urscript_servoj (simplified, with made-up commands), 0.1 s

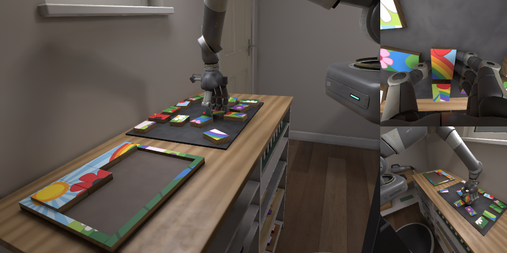R joints 19 58 -41 93 32 54 23, 450 -447 33, -1 -3 -100, -45 -89 3, 50, tips 0 -39 176, 30 34 178, 0 34 178, -30 34 178. Torso joints 844. Base. Camera 448 625 385, 10 -93 -36, -99 -7 -8
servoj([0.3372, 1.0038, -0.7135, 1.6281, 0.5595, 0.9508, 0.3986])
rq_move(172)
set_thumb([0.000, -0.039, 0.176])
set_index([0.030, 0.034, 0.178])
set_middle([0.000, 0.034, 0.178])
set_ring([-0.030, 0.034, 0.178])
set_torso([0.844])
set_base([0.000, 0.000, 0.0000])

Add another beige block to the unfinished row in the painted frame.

rq_move(200)
set_thumb([0.000, -0.014, 0.169])
set_index([0.030, 0.021, 0.175])
set_middle([0.000, 0.019, 0.175])
set_ring([-0.030, 0.020, 0.175])
set_base([0.000, 0.000, -0.0002])
